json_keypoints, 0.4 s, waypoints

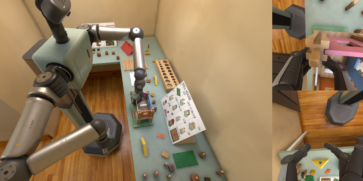R 299 -372 190, -1 0 -100, -26 97 1, 37, tips 0 -29 145, 23 103 129, 0 26 147, -23 101 131. L 454 -6 151, -8 -2 -100, 97 24 -8, 0, tips 0 11 144, 23 -7 146, 0 -7 147, -23 -6 146. Base. Camera 489 -596 1035, -4 63 -78, 100 9 2
{"right": {"points": [299.6, -372.9, 310.0, 305.9, -400.1, 189.8, 291.3, -344.7, 190.1], "thumb": [0.0, -28.6, 145.1], "index": [23.0, 102.5, 129.3], "middle": [0.0, 26.3, 146.6], "ring": [-23.0, 100.6, 130.9]}, "left": {"points": [463.2, -3.1, 270.3, 463.3, -3.5, 149.9, 444.0, -8.3, 151.6], "thumb": [0.0, 11.1, 144.4], "index": [23.0, -7.0, 146.3], "middle": [0.0, -6.6, 146.8], "ring": [-23.0, -6.4, 146.4]}, "base": [0.0, 0.0, 0.000]}

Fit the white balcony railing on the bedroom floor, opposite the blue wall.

{"right": {"thumb": [0.0, -28.3, 145.0], "index": [23.0, 102.6, 129.5], "middle": [0.0, 26.5, 146.5], "ring": [-23.0, 103.1, 128.3]}, "left": {"points": [463.8, -3.6, 267.3, 462.8, -4.2, 146.9, 443.5, -9.0, 148.7], "thumb": [0.0, -8.4, 135.0], "index": [23.0, 6.1, 140.0], "middle": [0.0, 7.9, 140.0], "ring": [-23.0, 6.4, 139.7]}, "base": [0.0, 0.0, -0.001]}
